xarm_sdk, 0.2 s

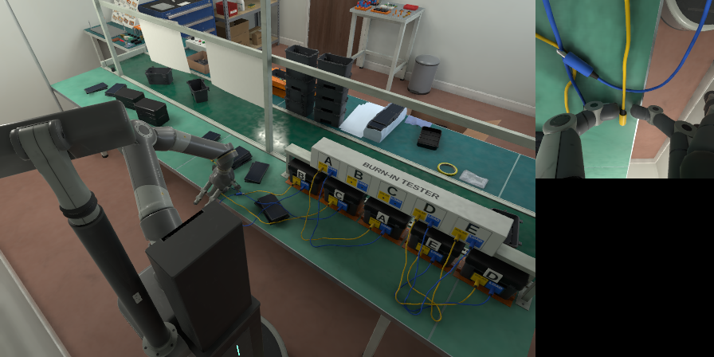R 415 -440 756, 24 4 -97, -1 100 4, 16, tips 0 -20 158, 30 124 157, 0 19 160, -30 125 157. Base. Camera -519 213 1868, 51 -53 -68, -74 -67 -3
arm.set_servo_cartesian([415.1, -439.5, 756.5, 177.8, 13.9, -179.8])
arm.set_gripper_position(89)
arm.move_thumb(0.0, -20.4, 157.9)
arm.move_index(30.3, 124.3, 156.7)
arm.move_middle(0.0, 18.8, 160.0)
arm.move_ring(-30.3, 124.6, 156.9)
base.move(0.0, 0.0, 0.0)

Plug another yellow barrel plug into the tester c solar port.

arm.set_servo_cartesian([415.1, -439.5, 754.8, 178.1, 13.7, -179.3])
arm.set_gripper_position(90)
arm.move_thumb(0.0, -20.7, 157.9)
arm.move_index(30.3, 124.3, 156.6)
arm.move_middle(0.0, 19.7, 159.9)
arm.move_ring(-30.3, 124.5, 157.2)
